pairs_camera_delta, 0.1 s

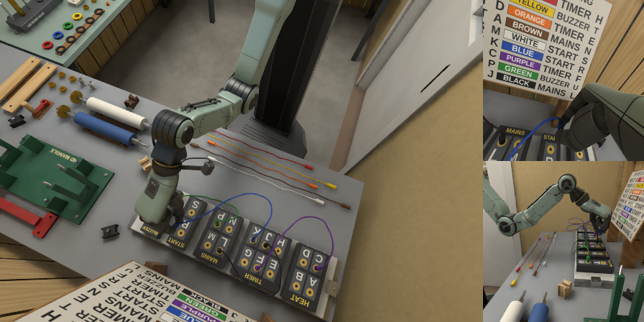R -174 164 651, 15 62 77, -62 67 -41, 0, tips 18 43 149, 21 69 151, 8 54 75, -14 51 67. Base. Camera 852, 2 -41 -91

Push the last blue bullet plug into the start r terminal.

position x=-10 y=+16 z=+29 rotation rx=-2.3 ry=+7.5 rz=-4.2 grip=+1 thumb thumb_x=+3 thumb_y=+17 thumb_z=-5 index index_x=+3 index_y=-18 index_z=-6 middle middle_x=+0 middle_y=+0 middle_z=+1 ring ring_x=+0 ring_y=+0 ring_z=+0 | base forward=+0 left=+0 turn_left=+0.0
